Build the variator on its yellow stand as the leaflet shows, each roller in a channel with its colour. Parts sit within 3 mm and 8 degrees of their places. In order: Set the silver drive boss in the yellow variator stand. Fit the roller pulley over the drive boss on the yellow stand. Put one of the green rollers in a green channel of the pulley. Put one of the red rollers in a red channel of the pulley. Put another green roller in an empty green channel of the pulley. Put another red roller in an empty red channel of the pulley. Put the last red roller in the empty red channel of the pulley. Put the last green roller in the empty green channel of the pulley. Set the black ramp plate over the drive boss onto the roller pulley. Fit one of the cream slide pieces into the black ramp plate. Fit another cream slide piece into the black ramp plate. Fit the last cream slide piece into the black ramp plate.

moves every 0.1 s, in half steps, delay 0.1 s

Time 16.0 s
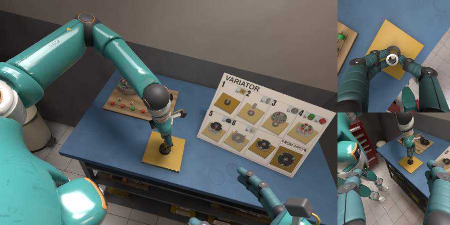C549 R540591275444551565578505563126t500425646i512574647m488574647e546607184 L522648346525596510531502405014t500515645i512484646m488485646e452576387

L501548498e508522500
L498546499
L500536500
L502518501
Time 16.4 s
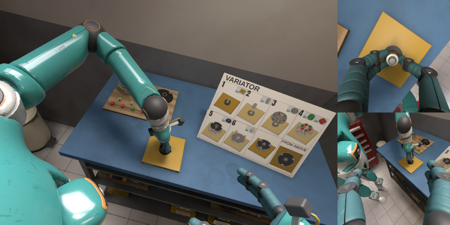C549 R540592275444551565578506563126t500425646i512574647m488574647e546607184 L522658346525596510531502405014t500515645i512484646m488485646e454580387

L500510500
hold
L500500500
hold
Lt500489495i500511496m500508497
Lt500496499i500504499m500503499
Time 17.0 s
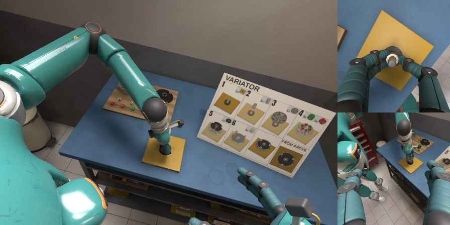C549 R540591275444551565578505563126t500425646i512574647m488574647e546607184 L522660346525596510531502405015t500516645i512483646m488485646e454582387

L500498500t500501500i500499500m500499500
Lt500502500i500498500m500498500
Lt500503500i500497500m500497500
Lt500504500i500496500m500496500
L500496500t500513500i500487500m500486500
L500486500t500520500i500480500m500479500
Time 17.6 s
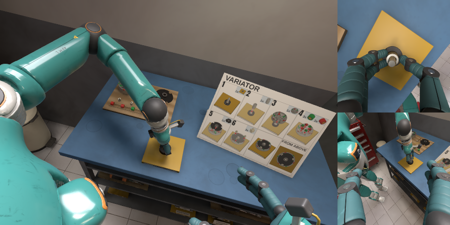C549 R540591275444551565578505563126t500425646i512574647m488574647e546607184 L522660346525596510531502405023t500520645i512480646m488481646e454582387

L499474502t500526500i500475500m500474500
L499450502t500528500i500473500m500472500
L500428500t500526500i500473500m500472500
L500432500t500526500i500476500m500474500
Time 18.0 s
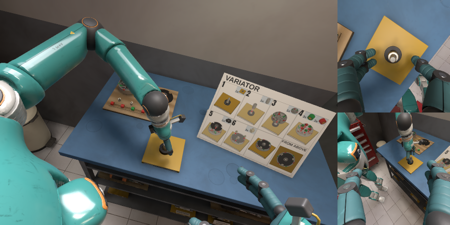C549 R540591275444551565578505563126t500425646i512574647m488574647e546607184 L522651346525596510531502405080t500549646i512452647m488452647e453578387

L500452500t500516501m500482500
L500474500t500509500i500489499m500490499
Lt500506499
hold
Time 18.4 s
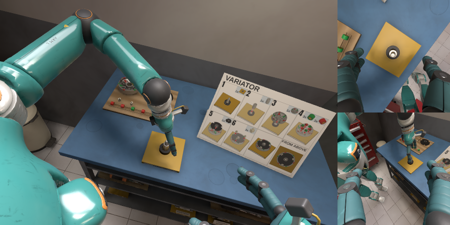C549 R540591275444551565578505563126t500425646i512574647m488574647e546607184 L522642346525596510531501405121t500569646i512431647m488430647e452573387

Lt500503499m500499500
L496500507i500498500m500498500
L478500542500492500500
L458500578501486498500e426484519
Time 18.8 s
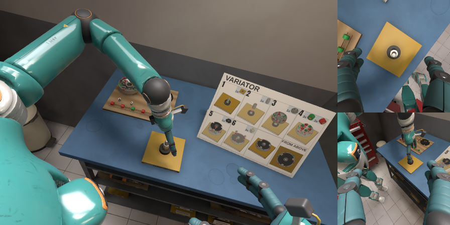C549 R540591274444551565578505563126t500425646i512574647m488574647e546607184 L521642347525596510531502405126t500573645i512428646m488428646e451573387

L449500594501482498500
L447500595501482498500
L449502594501482498500
L451502594502482499500
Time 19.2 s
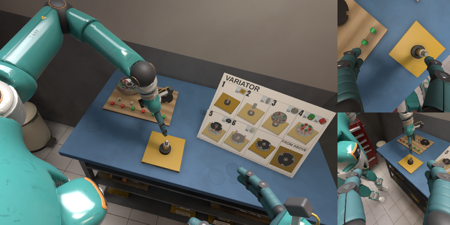C549 R540591275444551565578505563126t500425646i512574647m488574647e545607184 L509642368525596513544501410126t500573645i512428646m488428646e433570392

L449502596502482499500
L449504596501482498500
L449504596501482498500
L449506596502482499500
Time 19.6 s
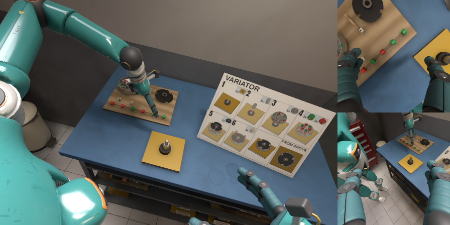C549 R540591275444551565578505563126t500425646i512574647m488574647e546607184 L498643389524595518556501417126t500573645i512428647m488428646e415568392

L451508594502482499500
L451510594501482498500
L449510594501482496500
L449510594501482496500
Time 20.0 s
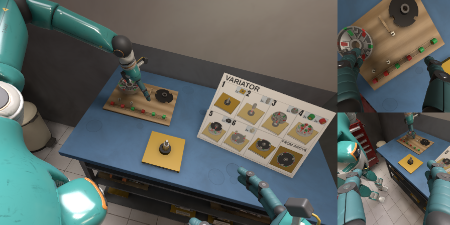C549 R540591275444551565578505563126t500425646i512574647m488574647e546607184 L486644410523595522566501425126t500573645i512428647m488428646e404566390

L449512596502482499500
L452516592502482499500
L464526569501486498500
L479532540500492500500
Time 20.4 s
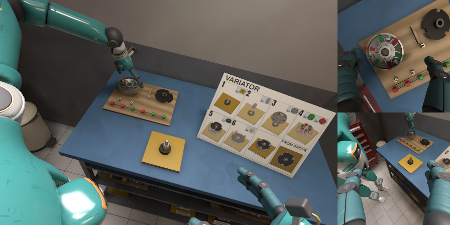C549 R540591275444551565578505563126t500425646i512574647m488574647e546607184 L475647430522594526576500435126t500573645i512428647m488428646e399565388

L491526516500496500500
L499512504
L501504498
hold
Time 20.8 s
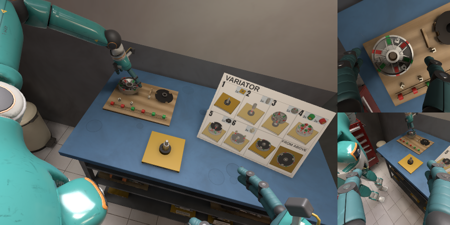C549 R540591275444551565578505563126t500425646i512574647m488574647e546607184 L473652433522594526577500437126t500573645i512428647m488428646e400567389

hold
hold
L500518500t500494500i500505500m500506500
L498536499
L498544501i500505500m500506500
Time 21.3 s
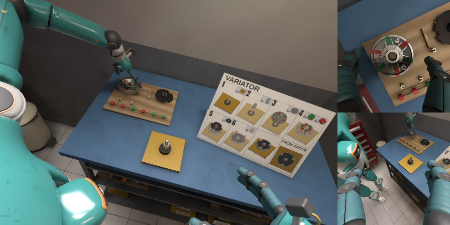C549 R540591274444551565578505563126t500425646i512574647m488574647e546607184 L473653433522594526577500437126t500572645i512429647m488429646e400567389

L499540502t500497500i500505500m500505500e515506504
L500528500t500497500i500505500m500506500
L502512501i500505500m500506500
Lt500497500i500504500m500505500
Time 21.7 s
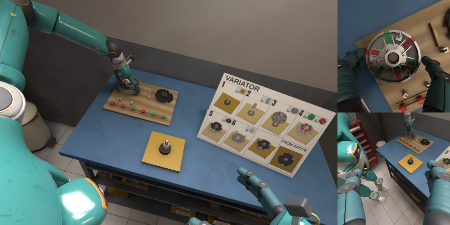C549 R540592275444551565578506563126t500425646i512574647m488574647e546607184 L473661433522594526577500436112t500566645i512436647m488437646e403569390

Lt500497500i500504500m500501500
Lt500497500i500504500
Lt500497500i500504500
Lt500497501i500502501m500504501
Lt500488502i500509501m500512501
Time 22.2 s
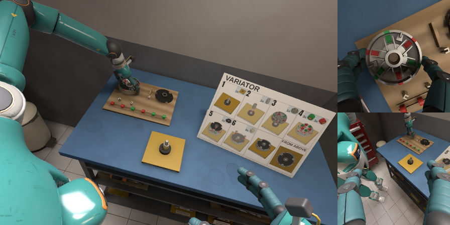C549 R540591275444551565578505563126t500425646i512574647m488574647e546607184 L473662434522594526577500437104t500562645i512440647m488440647e403569390

Lt500479502i500517502m500518502
Lt500476501i500519501m500519501
Lt500475501i500520501m500520501
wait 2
L500496500
L500488500
L504456495
L511426482502502501500
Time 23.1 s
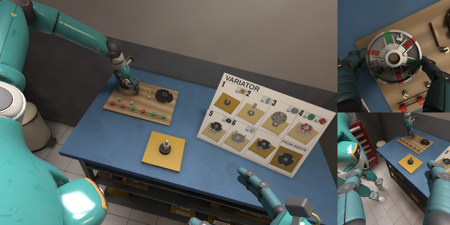C549 R540591275444551565578505563126t500425646i512574647m488574647e546607184 L473661434521594526577500437101t500560646i512442647m488442647e403569390

L525428453502506501500
L539452426500510500500
L549466412500510500500
L550472408500510500500
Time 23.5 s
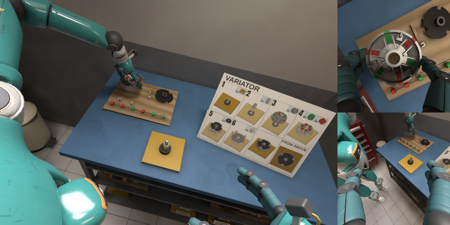C549 R540591274444551565578505563126t500425646i512574647m488574647e546607184 L478648424523594526575500433101t500560646i512442647m488442647e400566388

L548474408500512500500
L548476408500512500500
L551478406500510500500
L551482406498510499500
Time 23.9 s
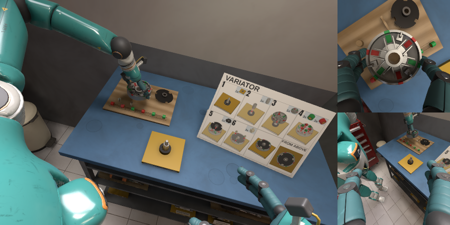C549 R540591275444551565578505563126t500425646i512574647m488574647e546607184 L490643404524594524569501428101t500560646i512442647m488442647e405566390

L550484408498512499500e554500509
L548486408500512500500
L548490408500510500500
L549496406498510499500
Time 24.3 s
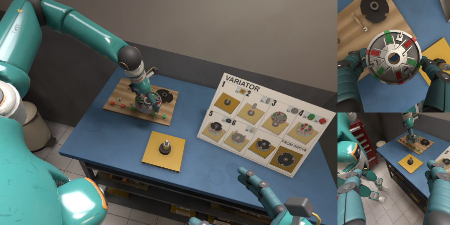C549 R540591275444551565578505563126t500425646i512574647m488574647e546607184 L501639384526594522563500422101t500560646i512442647m488442647e417567392

L550496408498512499500
L551496406500512500500
L551498404500510500500
L549500406499510498500e594508476
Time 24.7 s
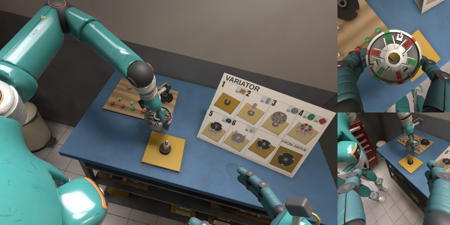C549 R540591275444551565578505563126t500425646i512574647m488574647e546607184 L513639363528594519556500417101t500560646i512442647m488442647e436570391

L538510430499508498500e572508479
L525518455500506500500e550512485
L510518480e525512492
L502506494e505504497
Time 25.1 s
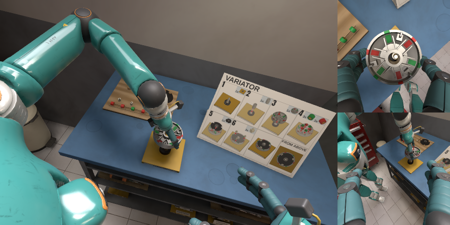C549 R540592274444551565578506563126t500425646i512574647m488574647e546607184 L522642347529594518551500414101t500560646i512442647m488442647e452573387

L498502499e498500499
hold
hold
hold
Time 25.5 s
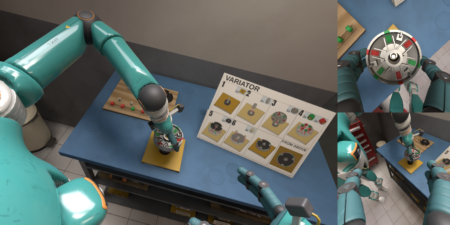C549 R540591275444551565578505563126t500425646i512574647m488574647e545607184 L522643346529594518551500414101t500560646i512442647m488442647e453573387

L498508499498502499500
L498520499496502499500
L498528499496500499500
L500528500
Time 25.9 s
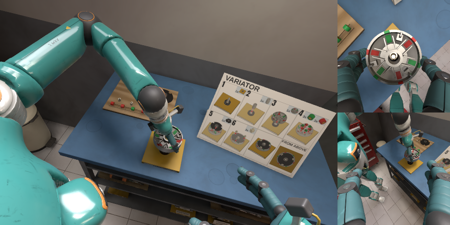C549 R540591275444551565578505563126t500425646i512574647m488574647e545607184 L522645346530594516550499414101t500560646i512442647m488442647e452575387

L500526500
L498522499
L498526499
L501532498
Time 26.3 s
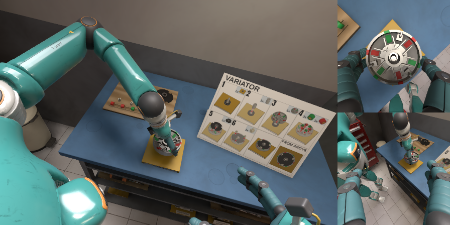C549 R540591275444551565578505563126t500425646i512574647m488574647e545607184 L522651346530594516550498414101t500560646i512442647m488442647e453578387

L501526498
L500516500
L500506500
hold
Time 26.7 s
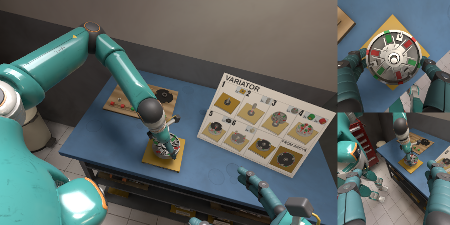C549 R540591275444551565578505563126t500425646i512574647m488574647e546607184 L522657346530594516550498414101t500560646i512442647m488442647e454582387

hold
Lt500482501i500515501m500515501
Lt500494501i500505501m500505501
Lt500501500i500499500m500499500
Lt500502500i500498500m500498500
L500498500t500503500i500497500m500497500
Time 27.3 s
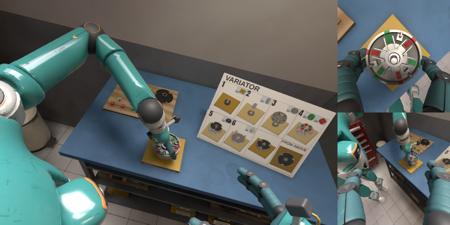C549 R540591275444551565578505563126t500425646i512574647m488574647e545607184 L522657346530594516550499414103t500562646i512441647m488441647e454582387

L500496500t500504500i500496500m500496500
L500488500t500508500i500491500m500491500
L500478500t500506500i500493500
L499456502m500495500
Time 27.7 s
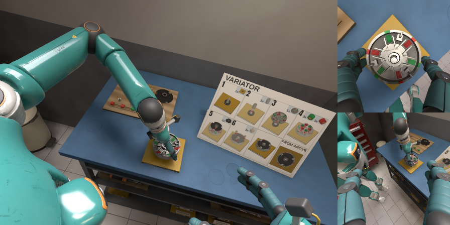C549 R540591275444551565578505563126t500425646i512574647m488574647e545607184 L522656346530594516550498414113t500567646i512436647m488436647e453581387

L499438502
L499446502e492464500
L500462500
L500484500
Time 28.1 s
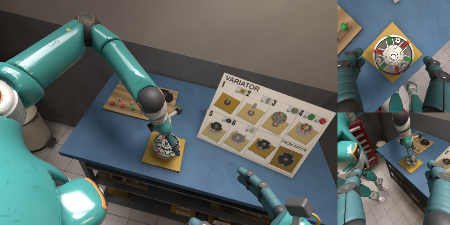C549 R540591275444551565578505563126t500425646i512574647m488574647e546607184 L522645346530594515551498414122t500571646i512431647m488431647e452575387

L500494500
hold
hold
L500490515501496502500t500495500i500503500m500504500
L501484534503490505500t500488500i500511500m500512500
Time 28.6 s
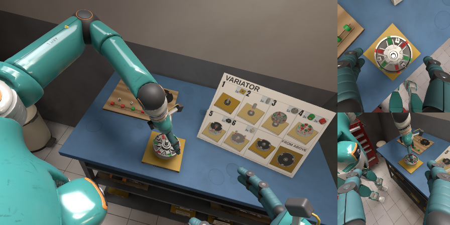C549 R540591275444551565578505563126t500425646i512574647m488574647e546607184 L521643346530594515551498414122t500571646i512431647m488431647e451574387

L503494563502484509500t500488500m500512500
L503508586503478511500t500491500i500510500m500511500
L502518596503476513500t500494500i500510500m500511500
L502522592503476513500i500511500m500512500
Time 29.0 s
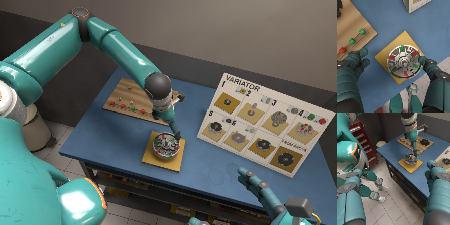C549 R540591274444551565578505563126t500425646i512574647m488574647e546607184 L522642359522595520560503420099t500558646i512442647m488443647e448573388

L502528590503476511500t500495500i500511500m500511500
L503534588503476511500t500494500i500511500m500512500
L504540584503476511500t500492500i500511500m500512500
L503544571503478511500t500491500i500511500m500512500e520516495
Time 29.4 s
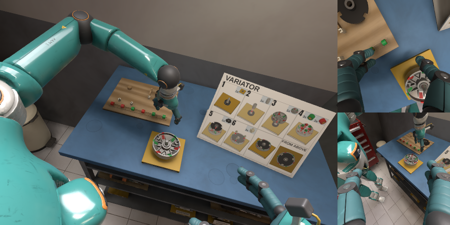C549 R540591274444551565578505563126t500425646i512574647m488574647e546607184 L521648379509597524573510433081t500553646i512454647m488456647e448576389

L502554546502486507500t500491500i500512500m500512500
L501554519t500491500i500512500m500512500
L498536506t500492500i500513500m500511500
L500516500t500489500i500506500m500506500
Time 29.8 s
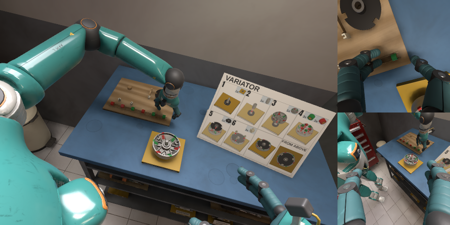C549 R540591275444551565578505563126t500425646i512574647m488574647e546607184 L521659390501597526579515441057t500543646i512467647m488470647e451581388

Lt500488500i500506500m500504500
Lt500487500m500502500
L500500500t500497499i500505499m500504499
Lt500492497i500509498m500508498
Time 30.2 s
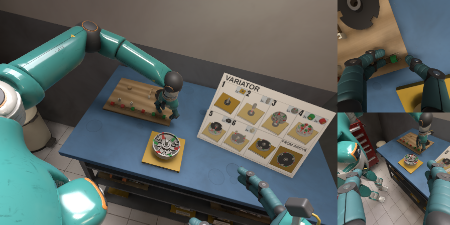C549 R540591274444551565578505563126t500425646i512574647m488574647e546607184 L521661390501597526579515441037t500530646i512476647m488476647e451582388

L500502500t500493500i500505500m500505500
L498512499t500495500i500505500m500504500
L498520499t500497501i500504501m500503501
L498518499t500495500i500505500m500504500
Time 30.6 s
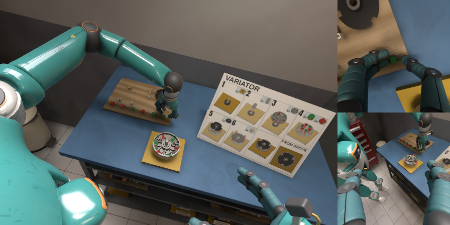C549 R540591274444551565578505563126t500425646i512574647m488574647e546607184 L521662390501597526579515441023t500522645i512482647m488482646e451582388

L500510500i500505500m500504500
Lt500495500i500506500m500505500
Lt500495500i500505500m500504500
L500500500t500495500i500505500m500504500
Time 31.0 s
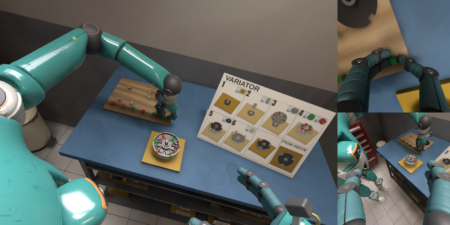C549 R540591275444551565578505563126t500425646i512574647m488574647e546607184 L521665390501597526579515441014t500518645i512487647m488486646e452583388

Lt500495500i500506500m500505500
Lt500501500i500505500m500500501
Lt500496498i500502498m500503498
Lt500493497i500503498m500506497
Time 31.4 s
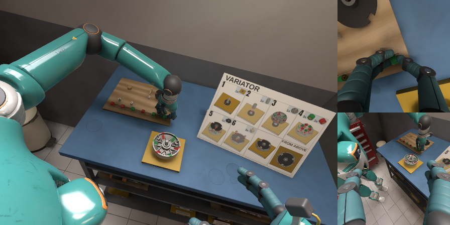C549 R540591274444551565578505563126t500425646i512574647m488574647e546607184 L521664390501597526579515441006t500515646i512493647m488488647e452583388

Lt500491496i500503497m500507496
Lm500507497
Lt500493498i500503499m500508497
Lt500494498
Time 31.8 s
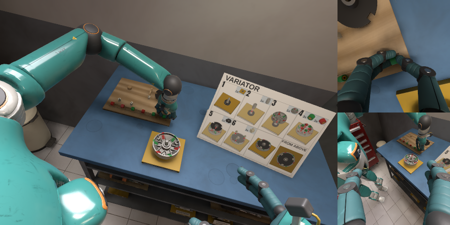C549 R540591275444551565578505563126t500425646i512574647m488574647e546607184 L521665390501597526579515441003t500512644i512497644m488488646e452583388

Li500501500m500509497
hold
hold
L500496500
L501490498
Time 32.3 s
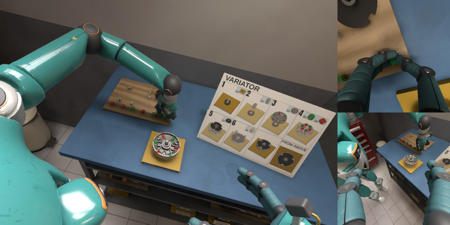C549 R540591275444551565578505563126t500425646i512574647m488574647e546607184 L521665390501597526579515441002t500512645i512498644m488488647e452583388

L502464494501502498500
L502438484501508496500
L503432457501518490500
L506440433500528484500
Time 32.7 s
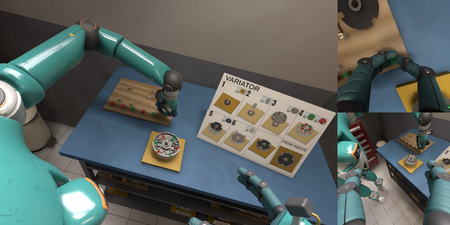C549 R540591275444551565578505563126t500425646i512574647m488574647e546607184 L521657389504596526578514439002t500512645i512498644m488488647e450580389

L509450422501534482500
L510460420500534484500
L510472420500532484500e496484499
L509482422499532481500
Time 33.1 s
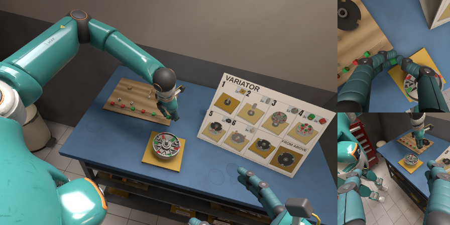C549 R540591274444551565578505563126t500425646i512574647m488574647e546607184 L524646372522595524563506422002t500512645i512498644m488488647e446575389

L510494420499532481500
L508512425498530483500m500510496
L508534450499520489500
L505550474499508496500
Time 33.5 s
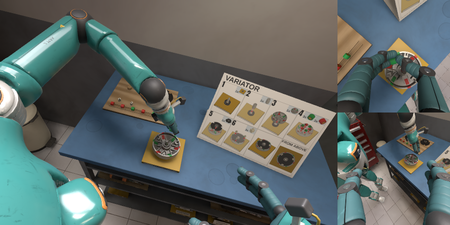C549 R540591274444551565578505563126t500425646i512574647m488574647e546607184 L527645355539590517543499410002t500512645i512498644m488488647e447575389

L503540490
L500518500
hold
hold
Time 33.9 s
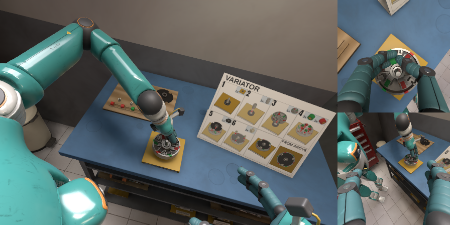C549 R540591275444551565578505563126t500425646i512574647m488574647e546607184 L527652352541590516540498408002t500512645i512498644m488488647e449580389

L500500500
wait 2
L500504500
L499506502
L499508502
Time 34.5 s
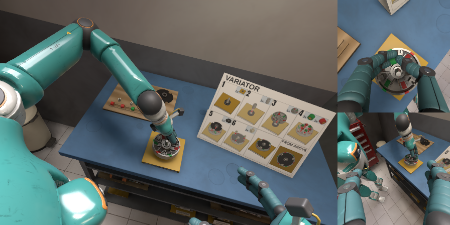C549 R540591275444551565578505563126t500425646i512574647m488574647e546607184 L527653352541590516540498408002t500512645i512498644m488488647e449580389

L499508502
L498508501502500501500
L498504501505500504500
L500502500511500511500
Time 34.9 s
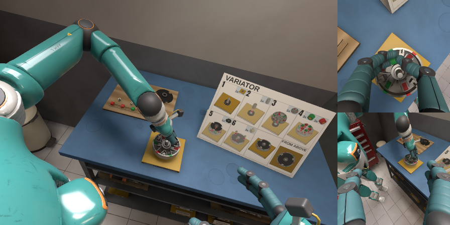C549 R540591275444551565578505563126t500425646i512574647m488574647e546607184 L527654353541590516540498408002t500512645i512498644m488488647e449581389

L505502497519500520500e554490476
L508504494524500525500
L508504492525500523500
L506504493517500515500t500495499m500511496
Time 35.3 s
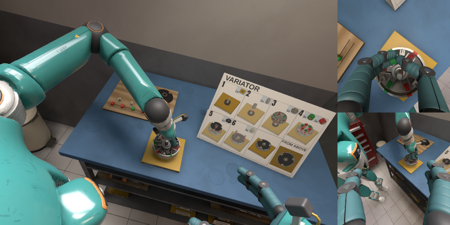C549 R540591275444551565578505563126t500425646i512574647m488574647e545607184 L528655352529592528539515409002t500512645i512498644m488488647e459580384

L501502498507500506500
hold
hold
L502502501t500496499m500508497
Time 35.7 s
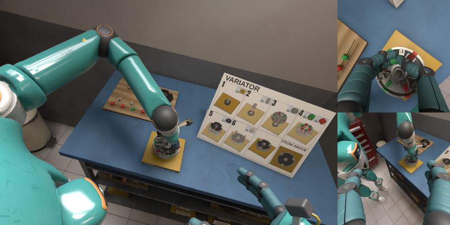C549 R540591275444551565578505563126t500425646i512574647m488574647e546607184 L528655352523591534537524410002t500512645i512498644m488488647e465580381

Lt500499499m500503499
L501502502t500501500i500499500m500499500
Lt500503500i500497500m500498500
Lt500504500i500496500m500497499
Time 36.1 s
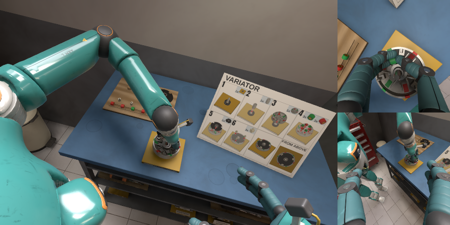C549 R540591274444551565578505563126t500425646i512574647m488574647e545607184 L528655352523591534537524410002t500512645i512498644m488487647e465580381

L502498501
L500492500t500504501
L500484500t500504501m500499500
L500472500t500501501i500495501m500501500
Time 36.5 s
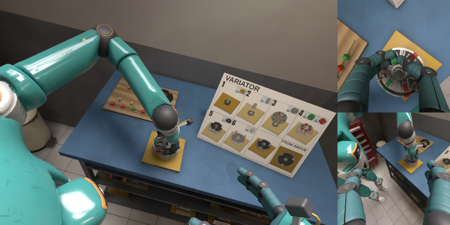C549 R540591275444551565578505563126t500425646i512574647m488574647e546607184 L528654352523591534537524410008t500515645i512495644m488484646e464579381

L500464500i500493502
L500464500i500493502
L500470500i500494502
L501482502
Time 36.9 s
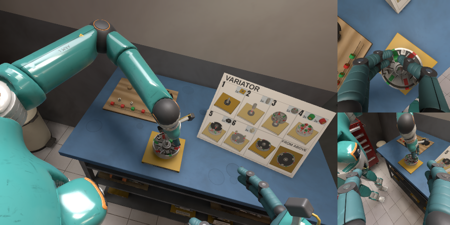C549 R540591274444551565578505563126t500425646i512574647m488574647e546607184 L528648352523591534537524410012t500516646i512489645m488485646e463576382

hold
hold
hold
L487490515500494500500t500508500i500492500m500492500
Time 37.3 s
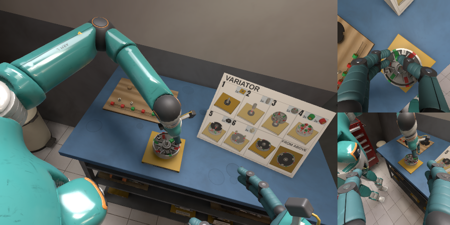C549 R540591275444551565578505563126t500425646i512574647m488574647e546607184 L528645352523591534537524410013t500516646i512486647m488485646e463575382

L476484535498488501500
L469490543496484501500
L467502545496484501500m500497500
L467506545498484501500
